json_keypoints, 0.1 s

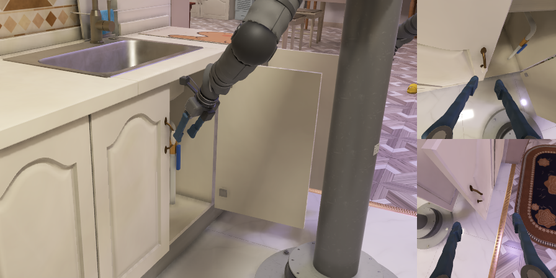R 283 -667 624, 45 34 -82, 60 -80 0, 124. L 430 299 583, 55 -6 -83, -10 -99 0, 42. Camera -571 1369 1124, 60 -71 -36, -76 -65 3
{"right": {"points": [228.7, -707.4, 722.9, 240.1, -609.0, 624.0, 326.0, -724.6, 623.8]}, "left": {"points": [363.2, 306.6, 682.3, 426.4, 268.5, 582.8, 432.7, 330.1, 582.5]}}

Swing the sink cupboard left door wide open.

{"right": {"points": [228.7, -707.4, 722.9, 240.1, -609.1, 624.0, 326.0, -724.6, 623.9]}, "left": {"points": [395.9, 311.9, 666.3, 460.0, 276.0, 566.6, 465.0, 337.7, 566.7]}}
